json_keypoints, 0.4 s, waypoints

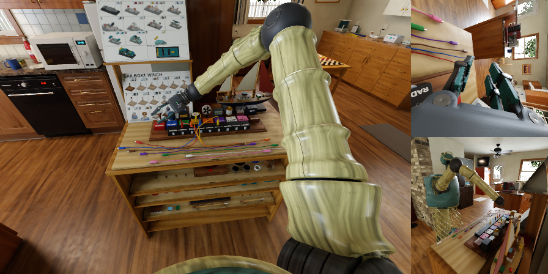R 854 -185 167, 7 90 -43, 53 33 78, 37. Base. Head -29 39. Camera 124 -43 620, 67 -38 -64, -49 -87 0
{"arm": {"points": [845.2, -292.7, 218.5, 838.9, -193.9, 144.9, 869.1, -175.2, 189.6]}, "base": [0.0, 0.0, 0.000], "head": [-0.514, 0.689]}

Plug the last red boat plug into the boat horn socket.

{"arm": {"points": [823.0, -265.7, 211.6, 829.1, -165.0, 140.2, 874.7, -158.4, 178.6]}, "base": [0.1, 0.0, 0.000]}
